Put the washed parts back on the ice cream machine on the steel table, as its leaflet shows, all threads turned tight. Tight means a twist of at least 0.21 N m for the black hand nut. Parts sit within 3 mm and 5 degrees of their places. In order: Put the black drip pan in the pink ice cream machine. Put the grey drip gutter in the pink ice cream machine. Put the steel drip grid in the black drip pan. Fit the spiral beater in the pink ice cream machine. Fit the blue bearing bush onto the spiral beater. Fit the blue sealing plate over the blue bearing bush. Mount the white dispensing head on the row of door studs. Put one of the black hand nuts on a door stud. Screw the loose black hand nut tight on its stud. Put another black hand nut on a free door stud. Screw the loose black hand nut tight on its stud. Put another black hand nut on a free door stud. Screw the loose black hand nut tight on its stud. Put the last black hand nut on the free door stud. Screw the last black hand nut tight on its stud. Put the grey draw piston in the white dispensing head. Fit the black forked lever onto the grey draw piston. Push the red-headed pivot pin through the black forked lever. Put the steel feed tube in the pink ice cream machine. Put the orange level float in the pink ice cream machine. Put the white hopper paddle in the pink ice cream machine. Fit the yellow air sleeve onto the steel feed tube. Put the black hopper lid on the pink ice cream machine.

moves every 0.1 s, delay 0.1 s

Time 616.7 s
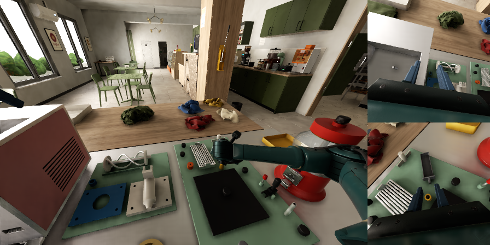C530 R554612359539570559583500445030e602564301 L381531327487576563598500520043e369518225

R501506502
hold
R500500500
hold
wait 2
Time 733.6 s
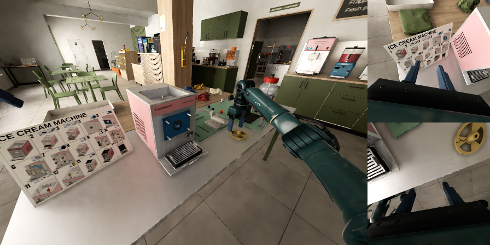C530 R568589386500600500588500547069e582554312 L381531327487576563598500520043e368518223

B540465519
B541464519
B542464519
B542463520
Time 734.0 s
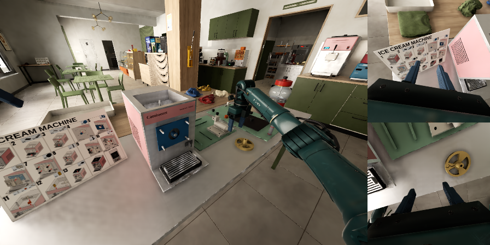C530 R568589386500600500588500547069e582554312 L381531327487576563598500520043e368518223

B541464519
B540465518
B539466518
B536468517
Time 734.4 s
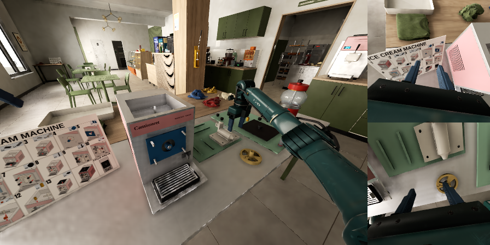C530 R568589386500600500588500547069e582554315 L381531327487576563598500520043e369518225

B534470516
B531473514
B527476513
B523479511
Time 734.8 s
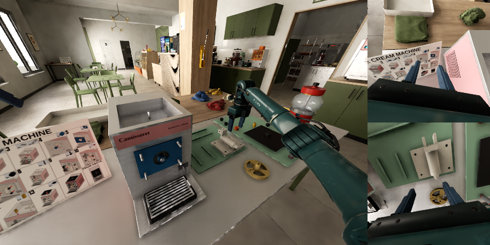C530 R568589386500600500588500547069e582553315 L381531327487576563598500520043e369518225

B520483509
B516487507
B511490505
B506494503
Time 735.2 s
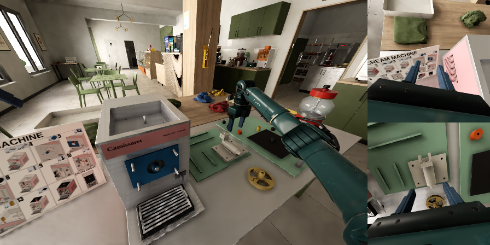C530 R568589386500600500588500547069e583553315 L381531327487577563598500520043e369518225

hold
hold
hold
hold
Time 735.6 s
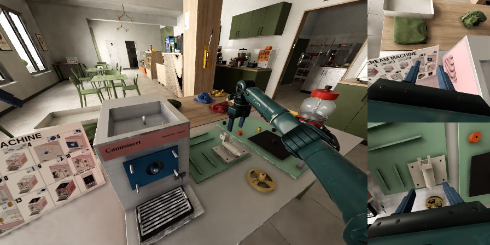C530 R568589386500600500588500547069e583554315 L381531327487576563598500520043e370518225

hold
hold
R500513498
R500527497
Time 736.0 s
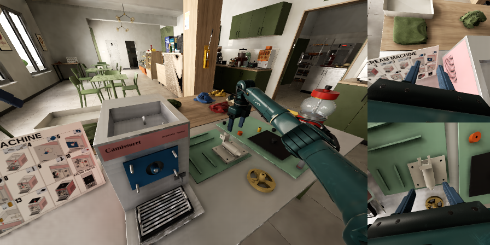C530 R568591386500600500588500547069e583555315 L381531327487576563598500520043e370518225

R501532497500501500500
R501528497
R500518498
hold
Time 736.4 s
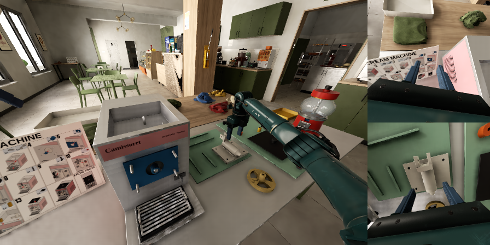C530 R568602384500600500589500546069e585561312 L381531327487576563598500520043e369518225

hold
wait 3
R500499499
hold
R501500500
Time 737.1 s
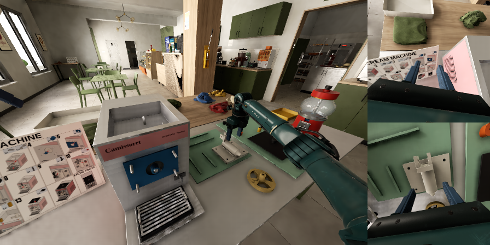C530 R568602384500600500588500547069e585561312 L381531327487576563598500520043e369518225

hold
hold
hold
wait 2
R500510500
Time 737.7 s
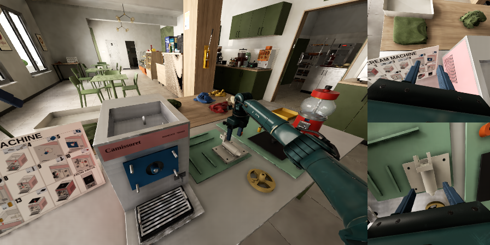C530 R568603385500600501589500547069e585561312 L381531327487576563598500520043e369518225

R500521499
R501525499
R501523500500501501500
R500521500
